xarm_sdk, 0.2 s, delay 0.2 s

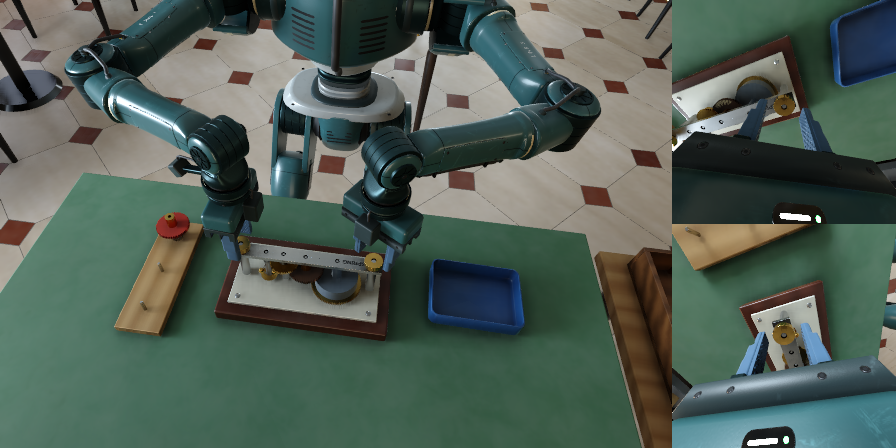R 494 -112 976, 0 -1 -100, -100 7 0, 46. L 495 112 988, 0 0 -100, 54 84 0, 46. Base. Camera 924 87 1586, -62 -6 -78, -13 99 3
right.set_servo_cartesian([493.6, -112.1, 976.2, 179.9, -0.4, -94.2])
right.set_gripper_position(359)
left.set_servo_cartesian([495.1, 112.2, 988.2, -179.8, 0.0, 147.6])
left.set_gripper_position(357)
base.move(0.0, 0.0, 0.0)

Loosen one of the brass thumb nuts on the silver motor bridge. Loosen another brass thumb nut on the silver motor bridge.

right.set_servo_cartesian([493.8, -111.6, 969.1, 180.0, -0.3, -94.2])
left.set_servo_cartesian([495.2, 111.6, 969.8, -179.8, 0.0, 147.6])
base.move(-0.1, 0.1, 0.0)
